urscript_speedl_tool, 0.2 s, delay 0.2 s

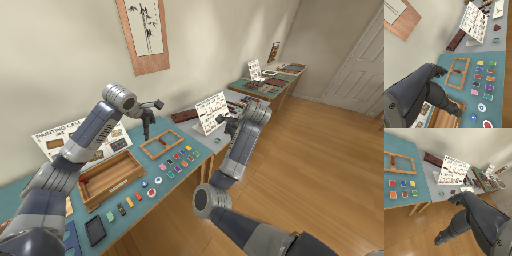R 182 418 453, 0 100 0, 0 0 100, 96, tips 15 -12 123, 21 106 124, 4 106 125, -13 107 122, -28 104 102. L -192 367 460, 0 100 0, 0 0 -100, 96, tips 15 12 123, 21 -106 124, 4 -106 125, -13 -107 122, -28 -104 102. Base. Head 0 38. Camera 784, 0 62 79, 100 0 0

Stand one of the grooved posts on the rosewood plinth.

speedl(in_tool([0.000, 0.000, 0.000, 0.00, 0.00, 0.00]), a=5) # right
rq_move(0) # right
set_thumb([0.000, 0.000, 0.000]) # right
set_index([0.000, 0.000, 0.000]) # right
set_middle([0.000, 0.000, 0.000]) # right
set_ring([0.000, 0.000, 0.000]) # right
set_little([0.000, 0.000, 0.000]) # right
speedl(in_tool([0.000, 0.000, 0.000, 0.00, 0.00, 0.00]), a=5) # left
rq_move(0) # left
set_thumb([0.000, 0.000, 0.000]) # left
set_index([0.000, 0.000, 0.000]) # left
set_middle([0.000, 0.000, 0.000]) # left
set_ring([0.000, 0.000, 0.000]) # left
set_little([0.000, 0.000, 0.000]) # left
set_base([0.188, -0.261, 0.17])
set_head([0.00, 0.00])
